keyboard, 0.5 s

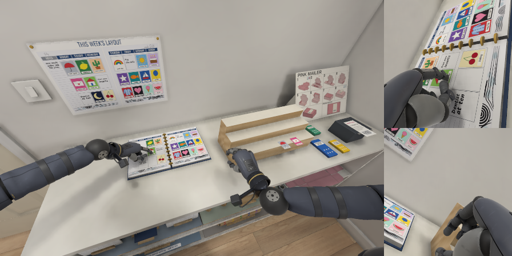R 152 504 374, -24 71 66, -17 -70 70, 10, tips 15 29 125, 15 64 125, 7 44 74, -10 40 66, -22 39 60. L -248 590 420, 3 100 4, -55 5 -83, 0, tips 33 -78 94, 30 -113 120, 6 -41 64, -10 -37 59, -22 -38 54. Base. Head -9 42. Camera 605, 0 67 74, 100 0 0

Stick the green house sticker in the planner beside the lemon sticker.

R> d78 r2 s8 k1 q2 l1 L> d5 r20 w3 index -1 2 0
